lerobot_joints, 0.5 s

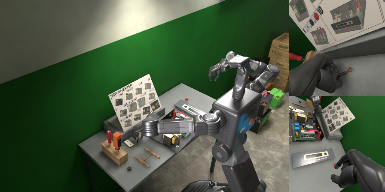R joints 124 91 -112 111 110 -68 -27, 373 -383 270, 0 0 -100, 70 71 0, 7, tips 15 31 124, 15 62 125, 6 43 74, -10 40 66, -21 39 60. L joints 82 44 -113 94 43 -75 101, 503 313 23, -10 14 -98, -81 -59 0, 11, tips 15 -29 124, 15 -65 125, 6 -44 75, -10 -40 66, -21 -39 60. Torso joints 364. Base. Camera -532 1252 1375, 59 -57 -57, -70 -71 -1
{"right_j1.pos": 124.2, "right_j2.pos": 91.2, "right_j3.pos": -112.1, "right_j4.pos": 110.9, "right_j5.pos": 109.9, "right_j6.pos": -67.8, "right_j7.pos": -26.7, "right_grip.pos": 7, "right_thumb_x.pos": 15.2, "right_thumb_y.pos": 31.2, "right_thumb_z.pos": 124.4, "right_index_x.pos": 15.4, "right_index_y.pos": 62.4, "right_index_z.pos": 125.1, "right_middle_x.pos": 6.2, "right_middle_y.pos": 43.5, "right_middle_z.pos": 74.3, "right_ring_x.pos": -10.1, "right_ring_y.pos": 40.3, "right_ring_z.pos": 66.0, "right_little_x.pos": -21.2, "right_little_y.pos": 39.3, "right_little_z.pos": 59.8, "left_j1.pos": 82.3, "left_j2.pos": 44.1, "left_j3.pos": -113.3, "left_j4.pos": 94.1, "left_j5.pos": 42.8, "left_j6.pos": -75.2, "left_j7.pos": 100.6, "left_grip.pos": 11, "left_thumb_x.pos": 15.2, "left_thumb_y.pos": -28.7, "left_thumb_z.pos": 124.3, "left_index_x.pos": 15.2, "left_index_y.pos": -64.9, "left_index_z.pos": 125.2, "left_middle_x.pos": 5.8, "left_middle_y.pos": -43.9, "left_middle_z.pos": 74.6, "left_ring_x.pos": -9.9, "left_ring_y.pos": -40.1, "left_ring_z.pos": 66.4, "left_little_x.pos": -20.9, "left_little_y.pos": -39.2, "left_little_z.pos": 59.6, "t1.pos": 364.1, "forward.pos": 0.0, "left.pos": 0.0, "turn_left.pos": 0.0}

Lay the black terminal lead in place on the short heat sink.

{"right_j1.pos": 124.2, "right_j2.pos": 91.2, "right_j3.pos": -112.1, "right_j4.pos": 110.9, "right_j5.pos": 109.9, "right_j6.pos": -67.8, "right_j7.pos": -26.7, "right_grip.pos": 7, "right_thumb_x.pos": 15.3, "right_thumb_y.pos": 30.8, "right_thumb_z.pos": 124.4, "right_index_x.pos": 15.3, "right_index_y.pos": 62.7, "right_index_z.pos": 125.1, "right_middle_x.pos": 6.1, "right_middle_y.pos": 43.5, "right_middle_z.pos": 74.4, "right_ring_x.pos": -10.2, "right_ring_y.pos": 40.9, "right_ring_z.pos": 65.4, "right_little_x.pos": -20.9, "right_little_y.pos": 39.4, "right_little_z.pos": 59.9, "left_j1.pos": 82.3, "left_j2.pos": 44.1, "left_j3.pos": -113.3, "left_j4.pos": 94.1, "left_j5.pos": 42.8, "left_j6.pos": -75.2, "left_j7.pos": 100.6, "left_grip.pos": 0, "left_thumb_x.pos": 15.2, "left_thumb_y.pos": -37.0, "left_thumb_z.pos": 124.4, "left_index_x.pos": 16.4, "left_index_y.pos": -57.3, "left_index_z.pos": 125.3, "left_middle_x.pos": 5.7, "left_middle_y.pos": -43.7, "left_middle_z.pos": 74.5, "left_ring_x.pos": -10.7, "left_ring_y.pos": -40.2, "left_ring_z.pos": 66.1, "left_little_x.pos": -20.9, "left_little_y.pos": -38.9, "left_little_z.pos": 59.1, "t1.pos": 364.1, "forward.pos": -0.1, "left.pos": 0.0, "turn_left.pos": 0.0}
